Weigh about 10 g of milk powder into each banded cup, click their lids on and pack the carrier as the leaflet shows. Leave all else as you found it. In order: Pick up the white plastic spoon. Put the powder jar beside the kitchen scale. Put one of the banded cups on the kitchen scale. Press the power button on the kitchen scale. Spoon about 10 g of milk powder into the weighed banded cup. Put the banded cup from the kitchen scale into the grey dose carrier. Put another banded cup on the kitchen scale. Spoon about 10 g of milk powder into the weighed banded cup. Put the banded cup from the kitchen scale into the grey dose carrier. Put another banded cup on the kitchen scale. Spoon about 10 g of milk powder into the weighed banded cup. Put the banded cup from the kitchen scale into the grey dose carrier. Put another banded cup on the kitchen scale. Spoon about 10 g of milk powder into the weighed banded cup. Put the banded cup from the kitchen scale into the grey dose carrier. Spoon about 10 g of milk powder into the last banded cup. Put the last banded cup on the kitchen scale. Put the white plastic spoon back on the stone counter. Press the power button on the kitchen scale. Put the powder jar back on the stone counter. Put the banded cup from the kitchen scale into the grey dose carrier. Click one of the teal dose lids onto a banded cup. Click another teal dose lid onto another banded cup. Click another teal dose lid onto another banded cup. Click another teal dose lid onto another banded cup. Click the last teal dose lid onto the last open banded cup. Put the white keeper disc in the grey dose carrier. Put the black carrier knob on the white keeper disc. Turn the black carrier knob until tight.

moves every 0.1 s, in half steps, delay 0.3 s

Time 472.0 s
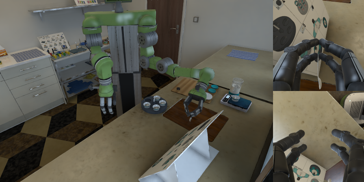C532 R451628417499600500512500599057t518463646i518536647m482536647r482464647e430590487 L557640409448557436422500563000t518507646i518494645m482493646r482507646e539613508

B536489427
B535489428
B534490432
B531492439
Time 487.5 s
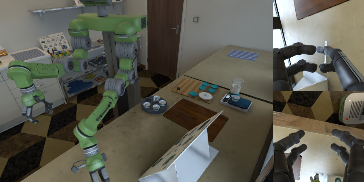C532 R370629409500600500553500585057t518463646i518536647m482536647r482464647e384590481 L457666334527576441456565562000t500501646i518488611m482489609r482511609e464611445

L517486518487448534500t500499501i500501499
L517484518485442537500
L517484518487440538500
L517482518487440538500
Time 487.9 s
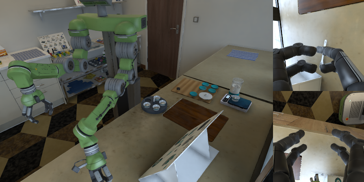C532 R370629409500600500553500585057t518463646i518536647m482536647r482464647e384590481 L459665336530577443435559547000t500500646i518488609m482489608r482511609e464612446

L519484519485440537500
L519484519485438537500
L519482519487440538500
L519482519487440538500
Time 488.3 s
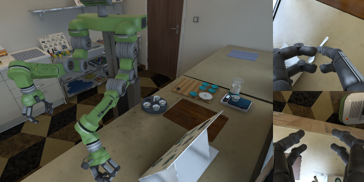C532 R370629409500600500553500585057t518463646i518536647m482536647r482464647e384590481 L463662340531580449408538505000t500500647i518489608m482489608r482511609e466613446

L519484519487440538500
L520484517487440538500
L519484519487440538500
L519484519485440537500
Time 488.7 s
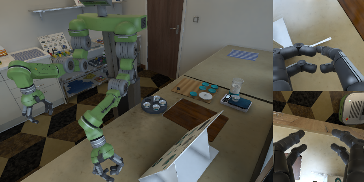C532 R370629409500600500553500585057t518463646i518536647m482536647r482464647e384590481 L467659343529584454409509459000t500500647i518489608m482489608r482511609e468613447

L519482519486438535500
L519484519487438534500
L519484519487436532500
L517484518489436532500
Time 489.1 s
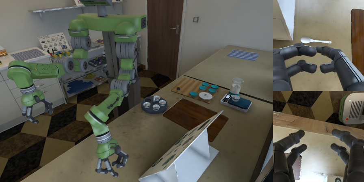C532 R370629409500600500553500585057t518463646i518536647m482536647r482464647e383590481 L471656347524587458438480424000t500500647i518489608m482489608r482511609e471615448

L519484519490434530500
L519484519491434527500
L517484518492432525500
L518482516494432525500
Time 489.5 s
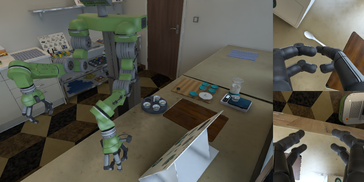C532 R370629409500600500553500585057t518463646i518536647m482536647r482464647e383590481 L475653350522589461487463408000t500500647i518489608m482489608r482511609e473617449

L519484519494432525500
L519484519494432525500
L517484518494432523500
L519482519492432523500
